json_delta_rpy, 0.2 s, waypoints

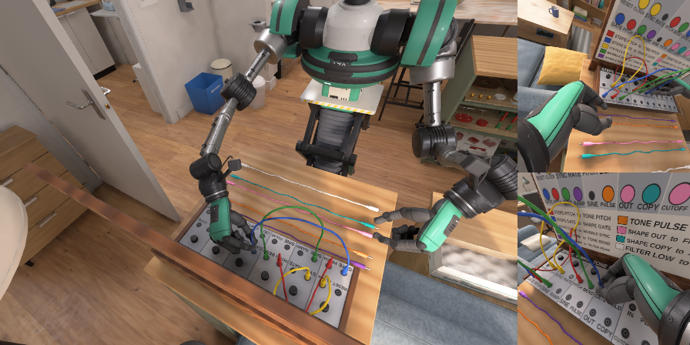R 677 -30 96, -12 65 -75, 98 18 0, 0, tips 16 37 124, 17 53 126, 7 43 72, -10 40 64, -21 39 58. L 550 226 162, -3 -82 -57, -92 -20 34, 7, tips 15 -31 124, 15 -63 126, 6 -43 74, -10 -40 66, -22 -39 59. Base. Camera 877 145 635, -57 -37 -73, -46 88 -8

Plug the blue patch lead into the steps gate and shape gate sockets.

{"right": {"position": {"x": -0.5, "y": -0.7, "z": -9.4}, "rotation": {"roll": -0.1, "pitch": 0.1, "yaw": -0.1}, "thumb": {"thumb_x": 0.7, "thumb_y": 12.7, "thumb_z": -3.7}, "index": {"index_x": 1.0, "index_y": -13.0, "index_z": -5.0}, "middle": {"middle_x": 0.0, "middle_y": 0.0, "middle_z": -3.0}, "ring": {"ring_x": 0.0, "ring_y": 0.0, "ring_z": -3.0}, "little": {"little_x": 1.1, "little_y": 0.0, "little_z": -1.8}}, "left": {"position": {"x": 0.4, "y": 0.0, "z": -0.3}, "grip": 0.08, "thumb": {"thumb_x": -0.5, "thumb_y": -0.1, "thumb_z": 0.3}, "index": {"index_x": -0.6, "index_y": 0.6, "index_z": 0.0}, "middle": {"middle_x": 0.0, "middle_y": -0.1, "middle_z": 0.2}, "ring": {"ring_x": 0.0, "ring_y": 0.0, "ring_z": 0.1}, "little": {"little_x": 0.3, "little_y": 0.0, "little_z": -0.4}}, "base": {"forward": -0.1, "left": -0.2, "turn_left": 0.0}}
